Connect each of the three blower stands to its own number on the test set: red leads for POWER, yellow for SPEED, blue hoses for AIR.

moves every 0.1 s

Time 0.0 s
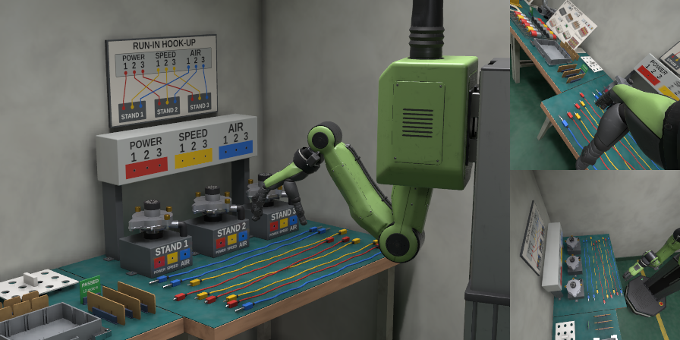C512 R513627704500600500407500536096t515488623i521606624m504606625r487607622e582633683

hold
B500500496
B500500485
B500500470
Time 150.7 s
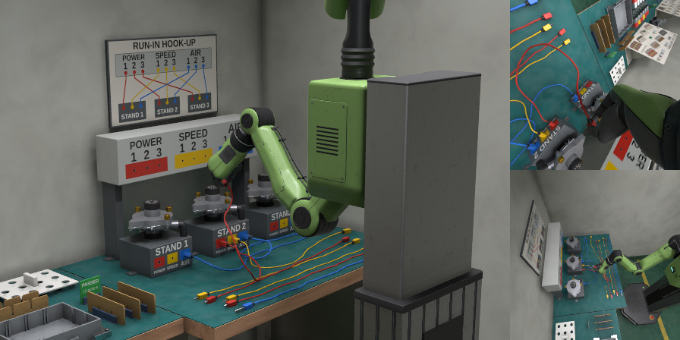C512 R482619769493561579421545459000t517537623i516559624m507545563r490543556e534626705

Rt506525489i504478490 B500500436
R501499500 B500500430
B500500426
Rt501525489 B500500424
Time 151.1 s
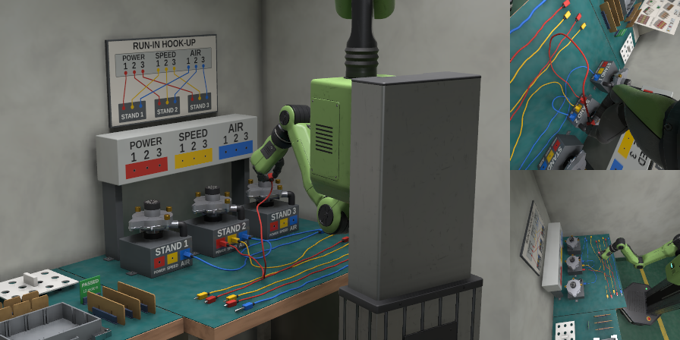C512 R513619783511561579414546477000t519537624i516559624m507545563r490543556e550626709

B500500424
B500500425
B500500429
B500500435
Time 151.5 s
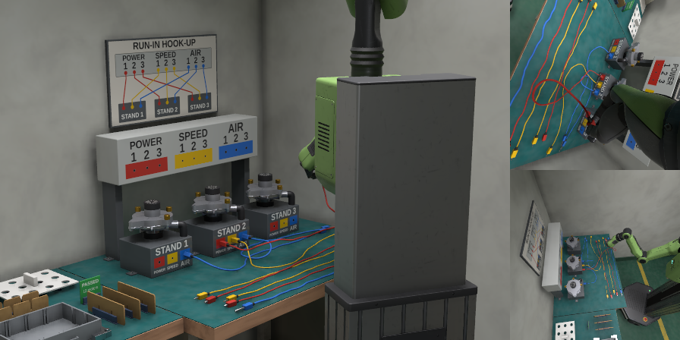C512 R548619789528561574411545497000t518537624i516559624m507545563r490543556e567626709

B500500441
B500500450
R500500500 B500500460
B500500471
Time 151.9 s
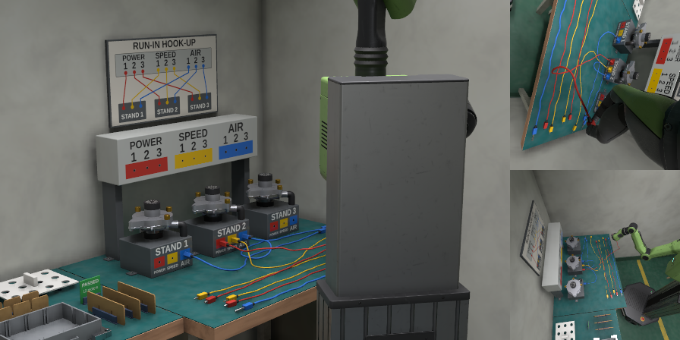C512 R570619789538561570411545509000t518537624i516559624m507545563r490543556e579626707

R499500500 B500500482
Rt500524489i504477490 B501500493
R499500500 B510500500
B524500501
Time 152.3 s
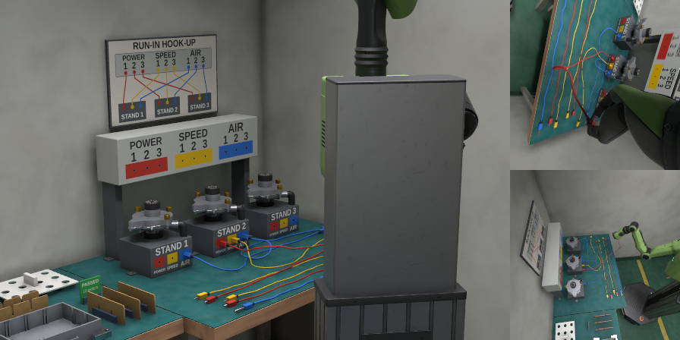C512 R573618790540561569412545511000t516537623i519559625m507545563r490543556e581626707

B538500501
B548500501
Rt507523490i501476489 B554500500
B553500500
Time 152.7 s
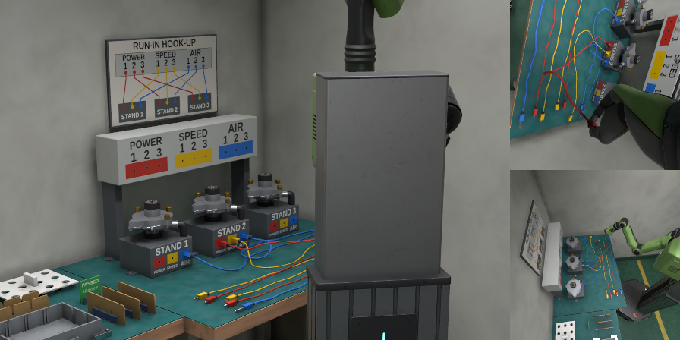C512 R570619814540561569412545511000t512538623i518559625m507545563r490543556e578626727

Rt509523490 B547500500
B536500500
R500499498 B522500500
B507500502
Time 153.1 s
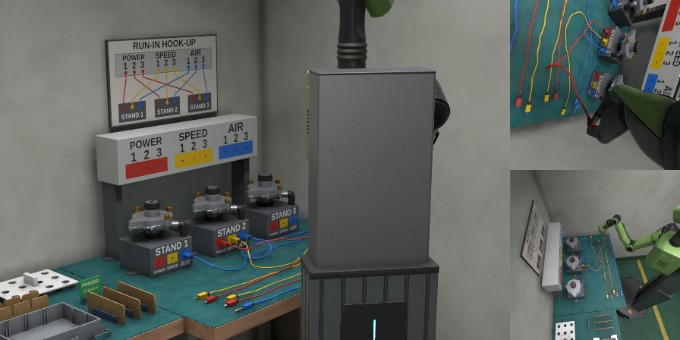C512 R568619828540561569412545511000t517537623i516559624m507545563r490543556e576626743

R500498496501500500500t503524489i504477489 B500500508
B499500519
B500500530
R498501503 B500500541
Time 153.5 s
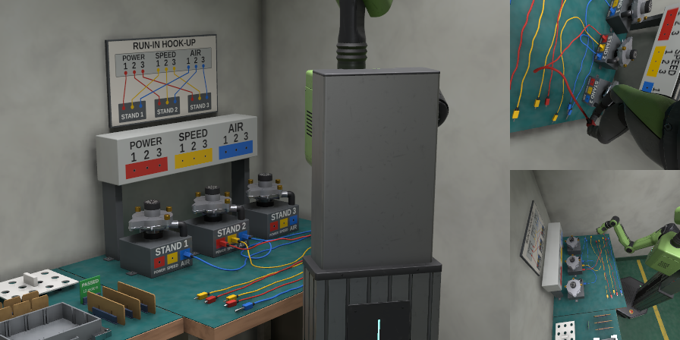C512 R560619827536561571411545506000t516537623i520559625m507545563r490543556e572626744

B500500550
B500500558
B500500565
R499500500t507524490i501476489 B500500571
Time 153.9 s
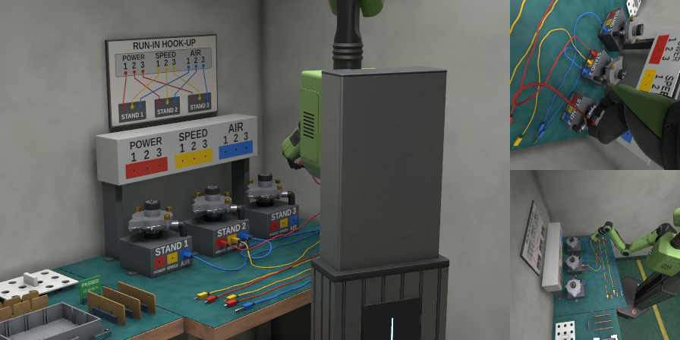C512 R528619825521561577411545488000t515538623i520559625m507545563r490543556e559626746

B500500575
B500500576
Rt505525489i504478490 B500500578
R500499500500500500500 B500500577
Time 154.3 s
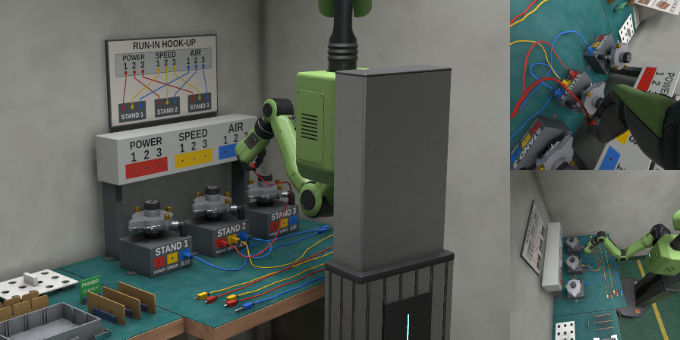C512 R497619816504561579416545470000t519537624i516559624m507545563r490543556e541626745

B500500575
Rt502525489i502477489 B500500571
B500500565
B500500558
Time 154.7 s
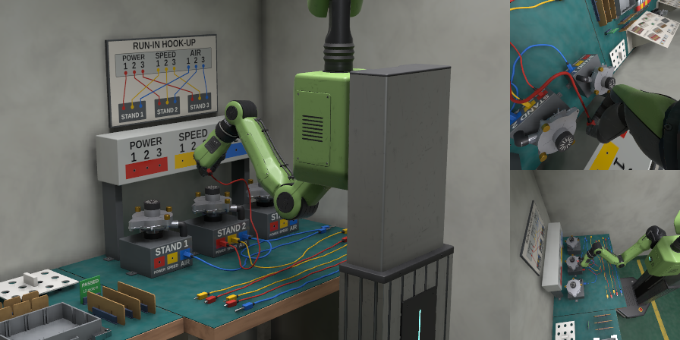C512 R463619799485561578425545451000t518537624i516559624m507545563r490543556e525626741

B500500550
B500500541
R501500500 B500500531
Rt501524489 B500500520
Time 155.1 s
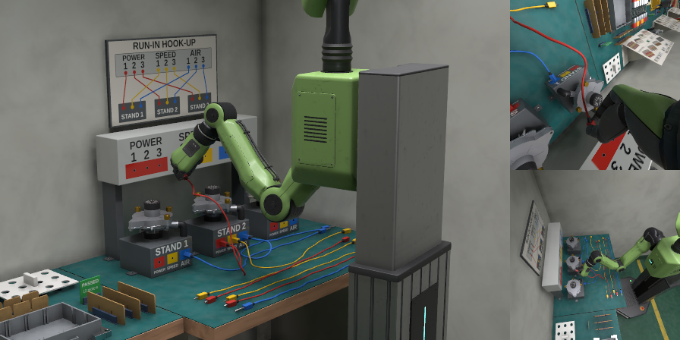C512 R450619788477561576431545443000t518537624i516559624m507545563r490543556e516626736

R501500500 B500500509
R501500500
hold
hold
hold
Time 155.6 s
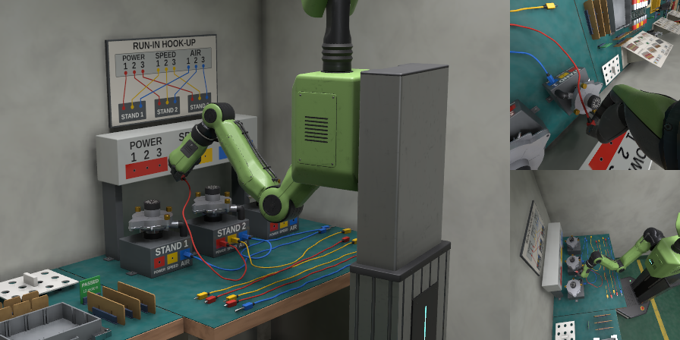C512 R449619786476561576432545442000t518537624i516559624m507545563r490543556e515626736

hold
hold
hold
Rt500524489
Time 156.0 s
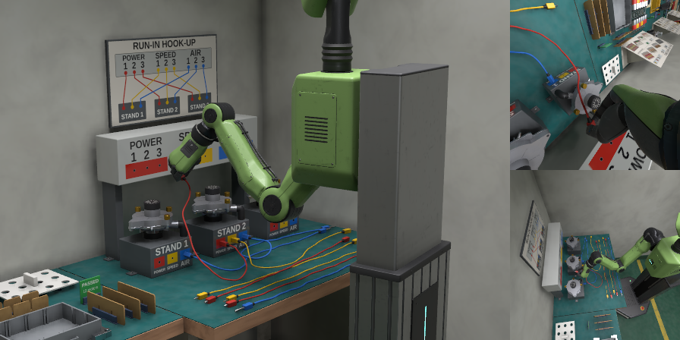C512 R449619787476561576432545442000t518537624i516559624m507545563r490543556e515626736

R498499500500499499500
R494496500500498498500
R489494501500496496500
R485494503500493492500
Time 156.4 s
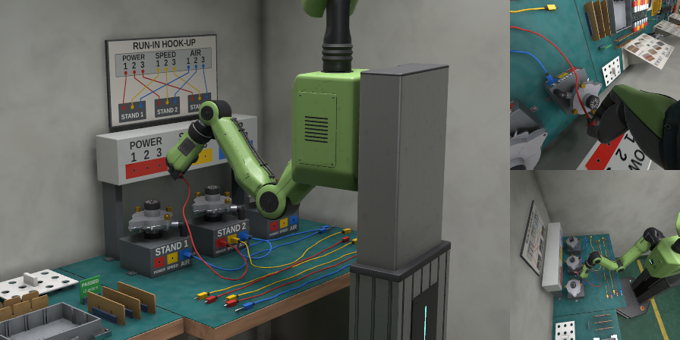C512 R446617787475561575435547440000t516537624i516559624m507545563r490543556e512624737

R482495507499492488500
R480495510497492484500
R479496513496494484500
R478498515496498488500
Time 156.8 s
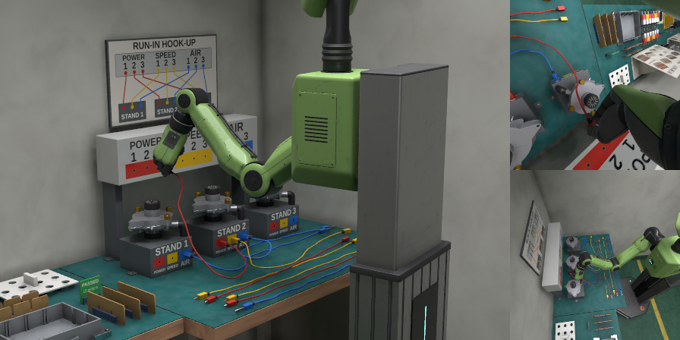C512 R438616791481569570454557432000t516537624i516559624m507545563r490543556e502610745

R479499515496502492500
R483500512497505496500
R487500510498505498500
R490500508
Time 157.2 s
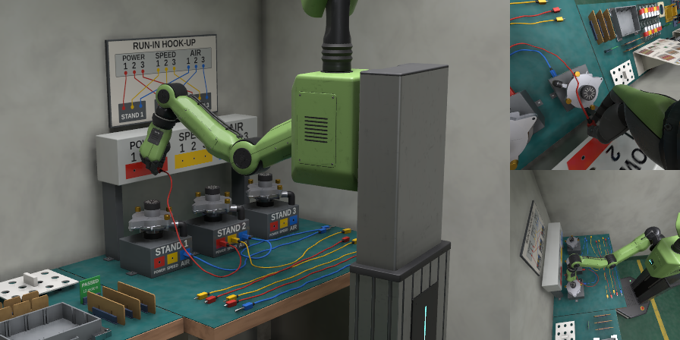C512 R431616796490573567456558431000t516537624i516559624m507545563r490543556e497598751

R493500505
R497500501501500501500
hold
R500500499
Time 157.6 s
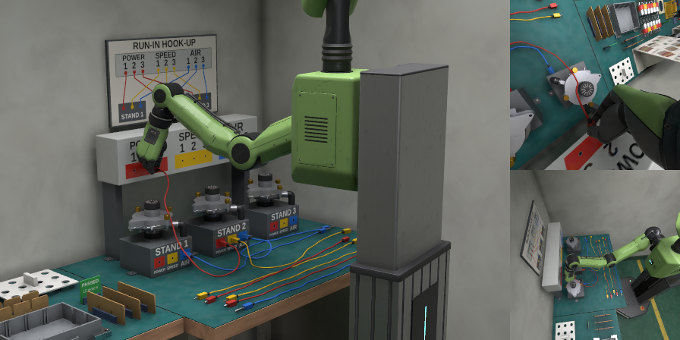C512 R428616798491573568455558432000t516537624i516559624m507545563r490543556e496596751

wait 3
R500500499500500500500
hold
hold
R499499500500501502500
